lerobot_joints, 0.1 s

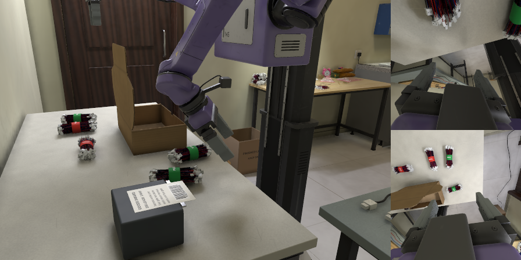R joints 129 58 63 83 -28 -124 64, 529 -385 391, 0 0 -100, 1 -100 0, 94. L joints 120 35 21 114 -30 -80 32, 299 274 100, -60 15 -79, -46 -87 18, 94. Torso joints 798. Base. Camera 638 886 379, -36 -87 -33, -92 38 0
{"right_j1.pos": 129.0, "right_j2.pos": 58.3, "right_j3.pos": 63.5, "right_j4.pos": 83.0, "right_j5.pos": -28.1, "right_j6.pos": -124.4, "right_j7.pos": 64.4, "right_grip.pos": 100, "left_j1.pos": 120.2, "left_j2.pos": 34.5, "left_j3.pos": 21.4, "left_j4.pos": 114.1, "left_j5.pos": -30.1, "left_j6.pos": -79.5, "left_j7.pos": 32.2, "left_grip.pos": 100, "t1.pos": 797.8, "forward.pos": 0.0, "left.pos": 0.0, "turn_left.pos": 0.0}

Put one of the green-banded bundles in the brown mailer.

{"right_j1.pos": 129.0, "right_j2.pos": 58.3, "right_j3.pos": 63.5, "right_j4.pos": 83.0, "right_j5.pos": -28.0, "right_j6.pos": -124.5, "right_j7.pos": 64.4, "right_grip.pos": 100, "left_j1.pos": 114.3, "left_j2.pos": 44.4, "left_j3.pos": 34.1, "left_j4.pos": 116.3, "left_j5.pos": -48.7, "left_j6.pos": -76.4, "left_j7.pos": 45.1, "left_grip.pos": 100, "t1.pos": 797.3, "forward.pos": -0.1, "left.pos": 0.0, "turn_left.pos": 0.0}
